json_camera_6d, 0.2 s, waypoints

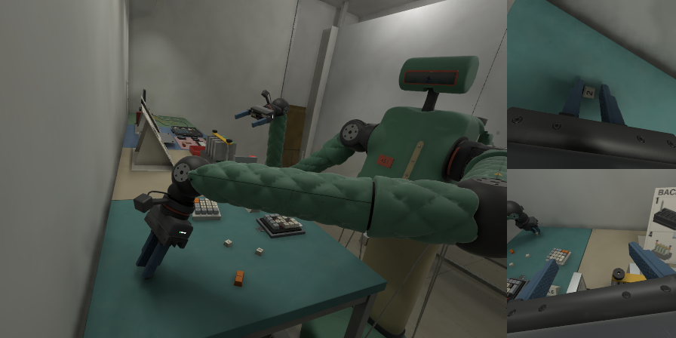R -34 -212 1035, -77 39 -50, -64 -42 65, 110. L -223 200 495, -46 89 -4, -66 -31 69, 26. Base. Camera 391, 15 -95 -28
{"right": {"position": [-0.034, -0.212, 1.035], "rotation": [-0.046, -0.818, -0.574, -0.636, -0.419, 0.648], "gripper": 0.110}, "left": {"position": [-0.223, 0.200, 0.495], "rotation": [-0.596, -0.345, -0.725, -0.658, -0.307, 0.688], "gripper": 0.026}, "base": [0.000, 0.000, 0.000]}

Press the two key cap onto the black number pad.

{"right": {"position": [-0.033, -0.212, 1.036], "rotation": [-0.044, -0.818, -0.573, -0.636, -0.420, 0.648], "gripper": 0.110}, "left": {"position": [-0.223, 0.203, 0.496], "rotation": [-0.596, -0.347, -0.724, -0.657, -0.307, 0.688], "gripper": 0.026}, "base": [0.000, 0.000, 0.000]}
